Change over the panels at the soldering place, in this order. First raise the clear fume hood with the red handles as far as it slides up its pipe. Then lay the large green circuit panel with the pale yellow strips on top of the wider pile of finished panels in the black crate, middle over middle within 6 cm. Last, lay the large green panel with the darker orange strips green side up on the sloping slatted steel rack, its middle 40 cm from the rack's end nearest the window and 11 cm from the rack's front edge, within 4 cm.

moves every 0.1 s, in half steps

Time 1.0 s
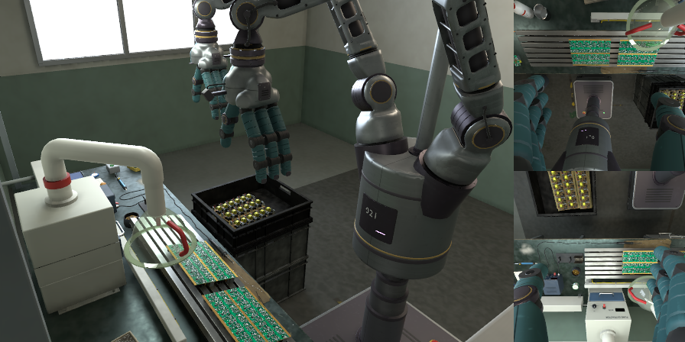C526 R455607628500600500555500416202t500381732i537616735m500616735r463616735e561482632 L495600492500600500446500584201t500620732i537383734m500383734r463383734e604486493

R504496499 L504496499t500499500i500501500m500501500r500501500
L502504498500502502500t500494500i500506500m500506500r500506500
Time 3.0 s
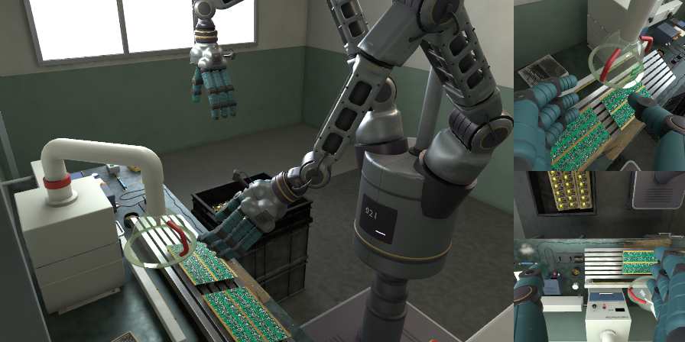C526 R455607628500600500555500416202t500381732i537616735m500616735r463616735e561482632 L472661490424562517513489599094t500570732i537447735m500447735r463447735e589504472

L461552509498520533500t500488500i500512500m500512500r500512500e424600464
L452542517498520533500t500488500i500512500m500512500r500512500
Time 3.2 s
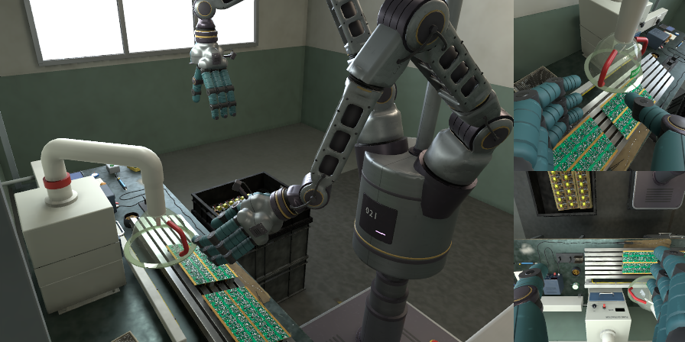C526 R455607628500600500555500416202t500381732i537616735m500616735r463616735e561481632 L467666491419554523521491597080t500563732i537455735m500455735r463455735e582514468

L448536519498518533500t500488500i500506500m500506500r500506500
L448532519498518531500t500488500i500505500m500505500r500505500
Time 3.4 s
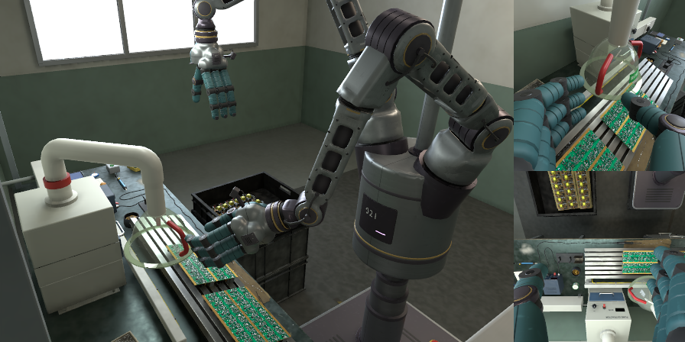C526 R455607628500600500555500416202t500381732i537616735m500616735r463616735e561482632 L461670494415545528529495596069t500557732i537459735m500459735r463459735e576524465

L452528517498516529500t500488500i500504500m500504500r500504500
L458522516499510520500t500488500
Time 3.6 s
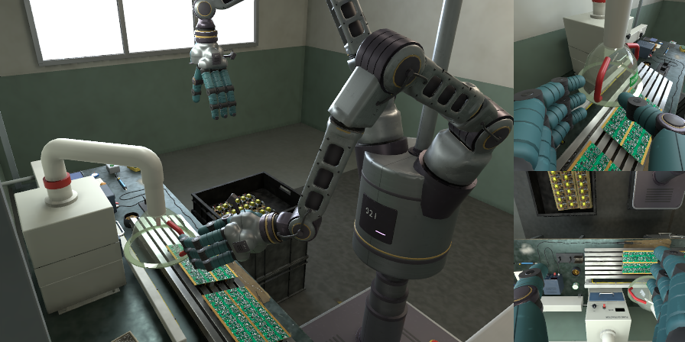C526 R455607628500600500555500416202t500381732i537616735m500616735r463616735e561482632 L456673495413537533535499594060t500550732i537462735m500461735r463461735e571534462

L466516515500506512500t500488500e468554502
L475508511t500497499i500503499m500503499r500503499
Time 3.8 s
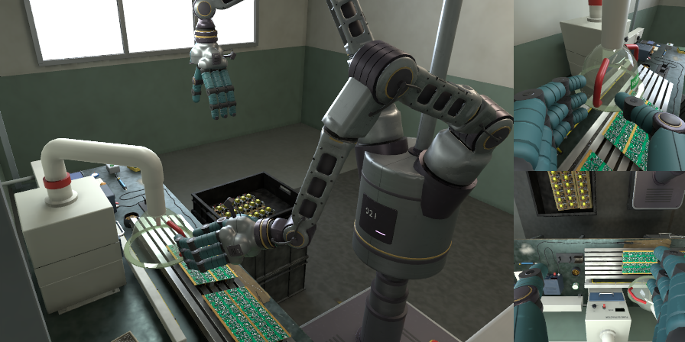C526 R455607628500600500555500416202t500381732i537616735m500616735r463616735e561481632 L452675497413534534537500593052t500543732i537463735m500463735r463463735e568539462

L485502506t500491498i500506499m500506499r500506499
L494500503t500497500i500501500m500501500r500501500
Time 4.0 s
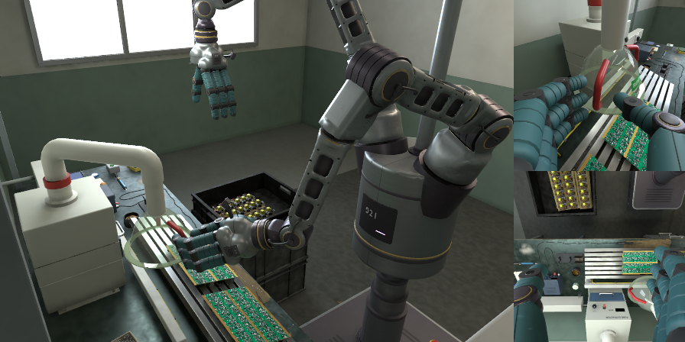C526 R455607628500600500555500416202t500381732i537616735m500616735r463616735e561481632 L450675498413534534537500593047t500541731i537466734m500466734r463466734e567541462

L500498500t500494499i500501500m500501500r500501500
Lt500500501i500497501m500497501r500497501
hold
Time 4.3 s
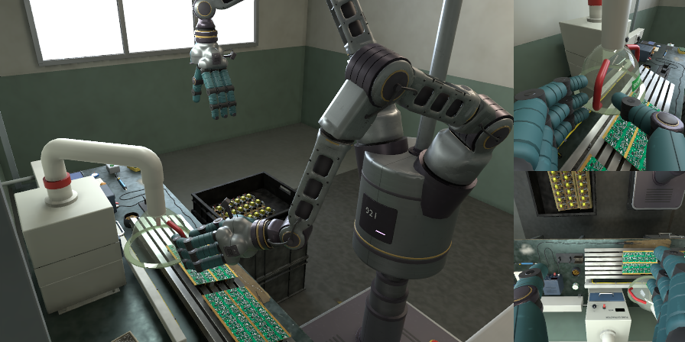C526 R455607628501600500555500416202t500381732i537616735m500616735r463616735e561481632 L450675498412534534536500593046t500539731i537464735m500464735r463464735e566541463

L502496500t500501501
Li500499500m500499500r500499500
hold
L504492499
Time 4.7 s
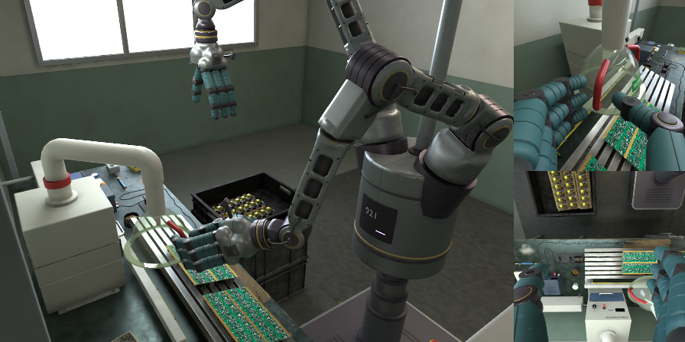C526 R455607628501600500555500416202t500381732i537616735m500616735r463616735e561481632 L450675498412534534536500593048t500540732i537464735m500464735r463464735e566541463

hold
hold
